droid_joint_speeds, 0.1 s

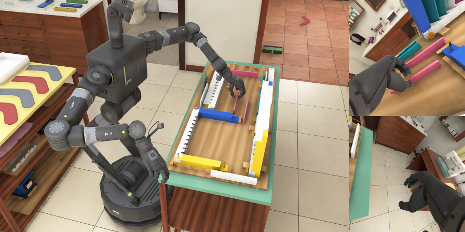R joints 62 77 -64 117 49 -72 67, 455 -389 140, 0 0 -100, 93 -37 0, 50, tips 15 14 124, 24 79 126, 6 80 126, -10 40 66, -21 39 59. L joints 78 70 -94 102 43 -50 64, 519 385 73, 7 2 -100, -98 -19 -7, 16, tips 15 -31 125, 23 -62 125, 6 -62 126, -10 -41 65, -22 -40 58. Torso joints 300. Base. Camera 963 -1125 1171, -39 68 -63, 88 48 -3

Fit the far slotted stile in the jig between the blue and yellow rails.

[0.00, 0.00, 0.00, 0.00, 0.00, 0.00, 0.00, 0.48, 0.000, 0.000, 0.000, 0.000, 0.000, 0.000, 0.000, 0.000, 0.000, 0.000, 0.000, 0.000, 0.000, 0.000, 0.000, 0.17, 0.16, 0.04, -0.02, 0.63, 0.13, -0.85, 0.83, 0.000, 0.000, 0.000, 0.000, 0.000, 0.000, 0.000, 0.000, 0.000, 0.000, 0.000, 0.000, 0.000, 0.000, 0.000, 0.000, 0.000, 0.000, 0.00]
